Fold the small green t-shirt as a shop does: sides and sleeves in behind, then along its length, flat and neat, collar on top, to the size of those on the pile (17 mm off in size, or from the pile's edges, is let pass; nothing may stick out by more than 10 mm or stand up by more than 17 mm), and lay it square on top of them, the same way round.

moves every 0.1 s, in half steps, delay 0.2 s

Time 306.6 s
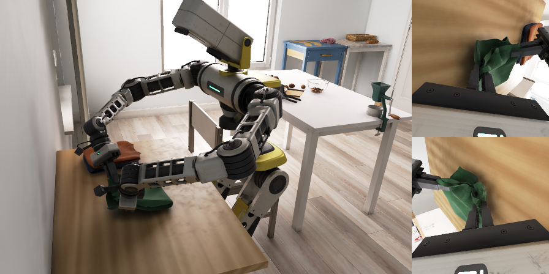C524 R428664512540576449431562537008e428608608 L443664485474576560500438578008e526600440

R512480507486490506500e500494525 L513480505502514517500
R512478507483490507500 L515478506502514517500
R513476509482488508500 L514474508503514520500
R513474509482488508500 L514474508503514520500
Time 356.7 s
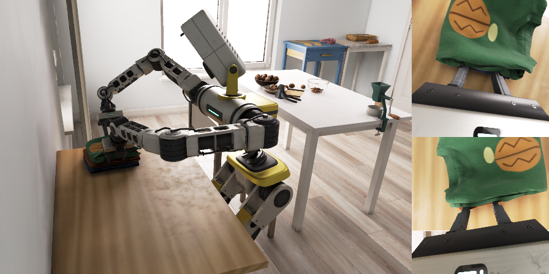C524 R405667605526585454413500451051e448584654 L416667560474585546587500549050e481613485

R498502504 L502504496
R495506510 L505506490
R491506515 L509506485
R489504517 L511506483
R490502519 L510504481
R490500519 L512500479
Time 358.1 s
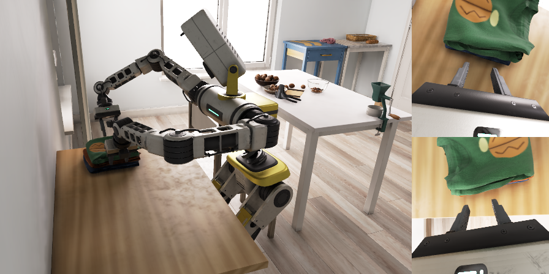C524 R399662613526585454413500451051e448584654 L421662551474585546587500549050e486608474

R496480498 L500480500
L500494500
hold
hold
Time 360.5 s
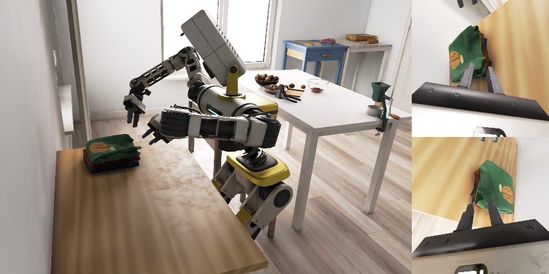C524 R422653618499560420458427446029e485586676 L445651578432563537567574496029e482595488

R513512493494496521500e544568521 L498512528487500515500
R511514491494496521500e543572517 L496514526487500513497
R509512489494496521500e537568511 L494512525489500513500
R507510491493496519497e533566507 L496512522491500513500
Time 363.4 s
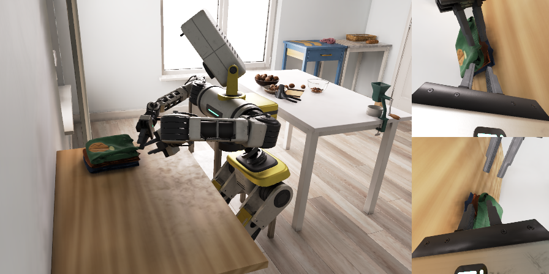C524 R436663583486544411490410457028e494620680 L446658568422550537546586479026e483599483

R497500486 L500500498
R497500490500500500493
R498502496
R500504500500500500493
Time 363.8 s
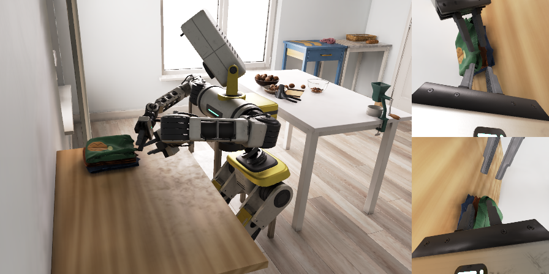C524 R435663580486544411490410457026e490619680 L446658568422550536546586479026e483599483

R500502504
R500502504500500500494
R500502502
R500502502
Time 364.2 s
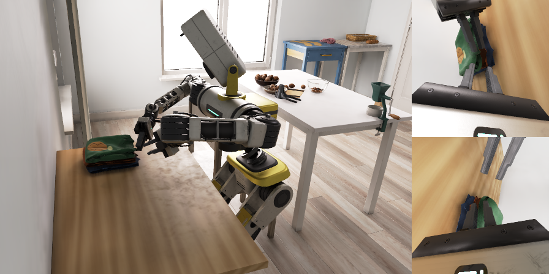C524 R435663580486544411490410457007e490619680 L446658568422550536546586479026e483599483

hold
hold
R498500500500500500493
hold
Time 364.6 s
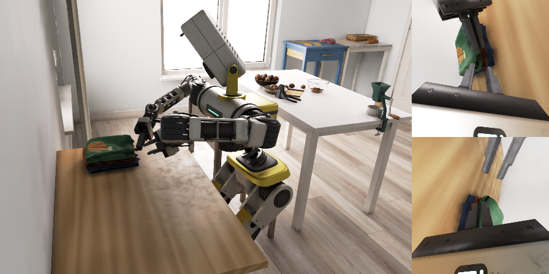C524 R435664581486544411490410457007e490619680 L446658568422550536546586479026e483599483

R500500500
hold
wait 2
R503498508502502500510 L490502503500504500500
R505496516502502500509 L482504505500508500500
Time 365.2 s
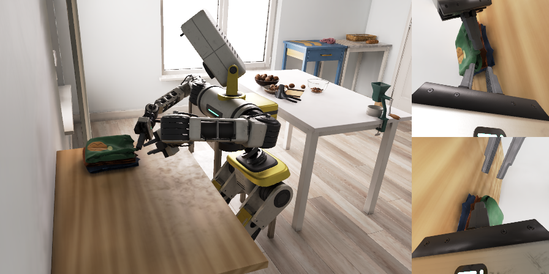C524 R435664581486544411490410457000e490619680 L446658568422550536546586479026e483599483

R506496520502502498500 L477506508500512500500
R506494522504504498504 L475506512500514500500e504538478
R506492522504504500500 L473506510500512500500e504546478
R506492522506504500505 L473508510500512500500e503522488
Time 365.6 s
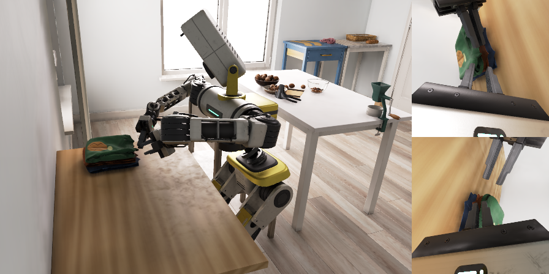C524 R436662585484546412488411456014e496618680 L441659570425550543544586475026e483602480

R504490526506506500500 L475506514
R504488524506508500504 L479504512
R503490518506506498500 L481504512
R501494514506504498500 L481504512
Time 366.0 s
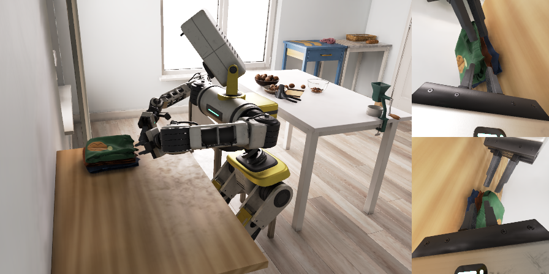C524 R437660590481550415486413452023e503616681 L436660573427550547542586473026e483606480

R501496510504504500500 L481504512
R500498506 L483502509
R500500502502502500500 L487500507
R500500502 L489500507500500500492
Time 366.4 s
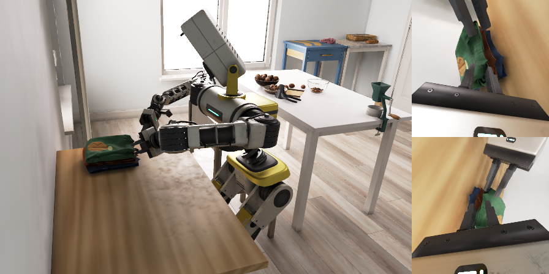C524 R438659592479552417484415450023e505614681 L432661575427550547542586473026e482606483

R500498500
L500502500500500500491
L504504498
L504504496500500500495
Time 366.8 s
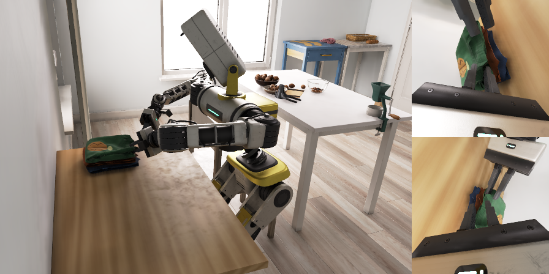C524 R438659592478553418483415450023e505613681 L430661576427550547542586473013e482606484

hold
L502502498
L502502500500500500495
hold
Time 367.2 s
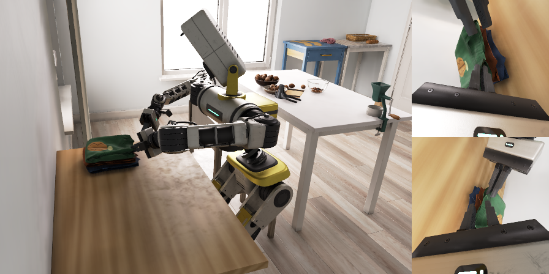C524 R438659592478553418483415450023e505613681 L431662575427550547542586473005e482607483

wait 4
L498492500500502502500
L498482498
L498476498502504502500
L496474498502504502500
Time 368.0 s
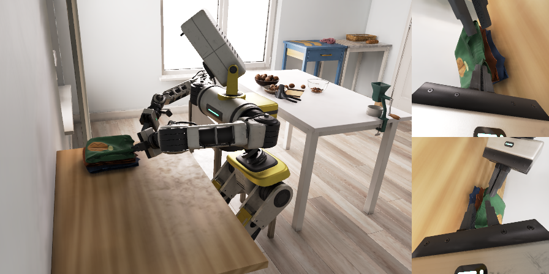C524 R438659592478553418483415450023e505613681 L431661575427550547541587472003e482606483

L496472498502504502500e504472498
L496470498500504502500e505468494
L496472498500504502500
L496474498502504502500
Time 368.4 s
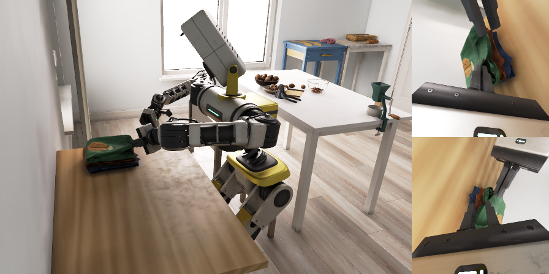C524 R437659592478553418483415450023e505614681 L430655575428548550540588472003e483601481

L496476500502504502500
L496480500
L498490500500502500500
hold
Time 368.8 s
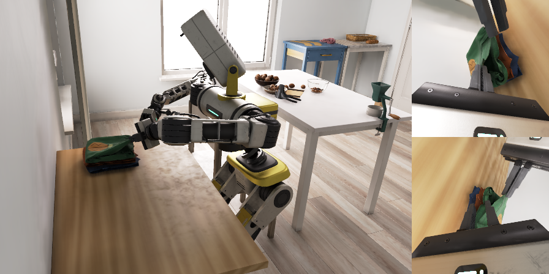C524 R438659592478553418483415450023e505614681 L429649575429547553538588472003e484598480

L500500498
hold
hold
R495500492500502500500 L498498498
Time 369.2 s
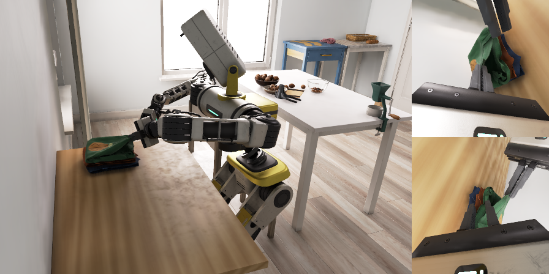C524 R438659592478553418483415450023e505614681 L429648574430547553538588472003e484597480

R491500483500504500500 L494494495
R488500477502504500500 L491490493
R488500475502504498497 L491490493
R488500471500506498500 L491490493
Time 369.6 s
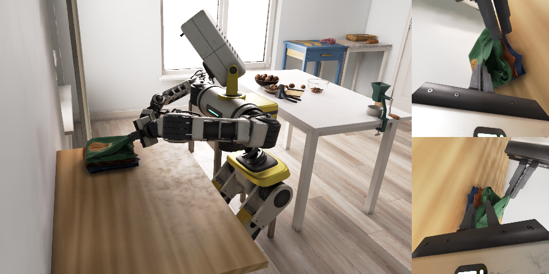C524 R436659589477553419482416449023e501612681 L428647574430547553538588472003e485596479

R485502469500506500500 L491490491
R485502469502504500500 L491490491
R485500469502504500500 L491492493
R485504467 L492492495
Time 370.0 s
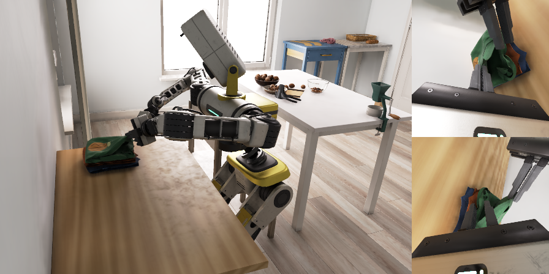C524 R433659583474554420480416449020e490609680 L426645572430547553538588472003e486594478

R487506465 L492492495
R487508467 L494496495
R488510471 L496498496
R490512475
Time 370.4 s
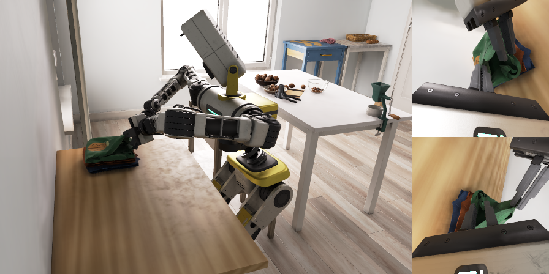C524 R430661575473555421479416449020e479607678 L424644571430547553538588472003e486592478

R490510479
R490506481 L500500500
R491504483
R493502485
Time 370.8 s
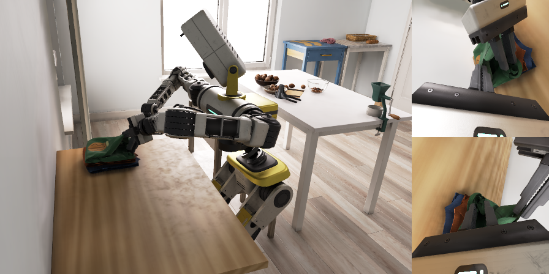C524 R428663570473555420479416450019e471609675 L424644570430547553538588472003e486592478

R493500485
R493500487
R495500490
R498500496
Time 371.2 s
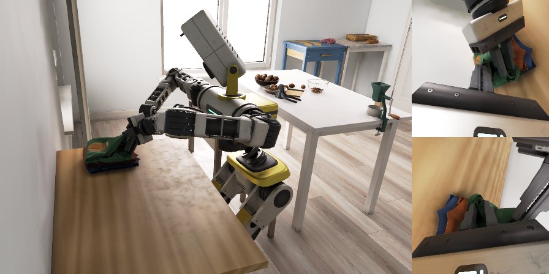C524 R426663567473555421479416449019e467610673 L424644570430547553538588472003e486592478

hold
hold
hold
R505502508
R507502517
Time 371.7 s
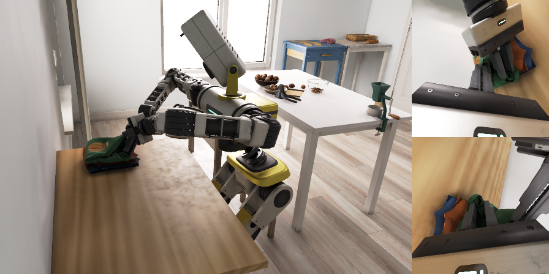C524 R426663566473555421479416449019e466610673 L424644570430547553538588472003e486592478

R510502523
R512500523
R512500525
R512500525
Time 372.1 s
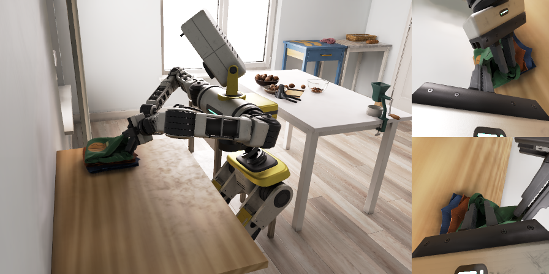C524 R428663570473554421479416450019e472609675 L424644570430547553538588472003e486592478

R512498525
R510494523
R508486521
R508480519500502498500
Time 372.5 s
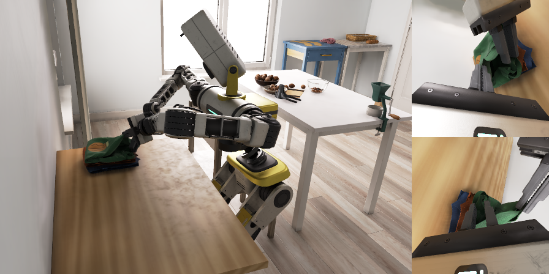C524 R430662576473555421479416449020e479607678 L424644570430547553538588472003e486592478

R505484516497508490500
R503492512494514480503e520504504
R503496508492518475500
R502496506492520475500
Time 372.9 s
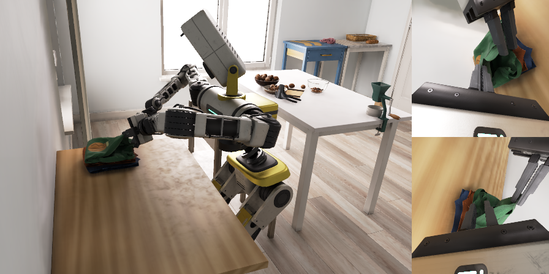C524 R431659580473555421470417453023e485606679 L424644570430547553538588472003e486592478

R502496504494518474500
R500498504494518474500
R500498504492518475500
R500498504492518477503
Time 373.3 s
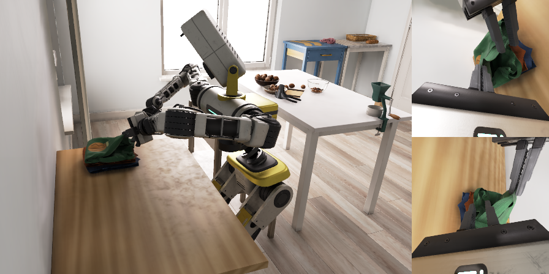C524 R432658581473556422448423463023e487605680 L424644570430547553538588472003e486592478

R500498502494518476500
R500498502494518474500
R500500500492520475500
R500500500492520475500
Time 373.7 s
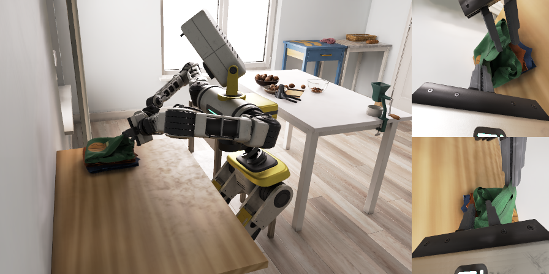C524 R432658581473557423430433476026e487603679 L424644570430547553538588472003e486592478

R500500498492520473500
R500500498490522471503
R500500496490522473500
R498500496490522473503
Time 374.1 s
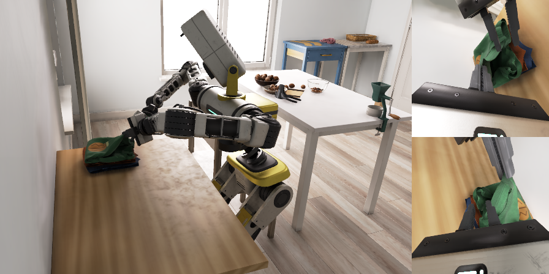C524 R432658581472558423414449493027e486601679 L424644570430547553538588472003e486592478

R498500494492522471500e492500501
R498500494492524471500
R497500492490522473500
R497502492490522471500
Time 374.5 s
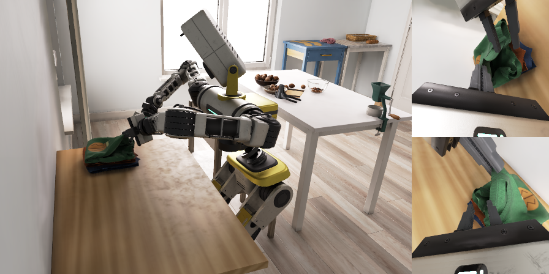C524 R431658580471558424406469511030e484601679 L424643570430547553538588472003e486592478

R495500490490524471500
R497500490492522473503
R500500494495512484500
hold
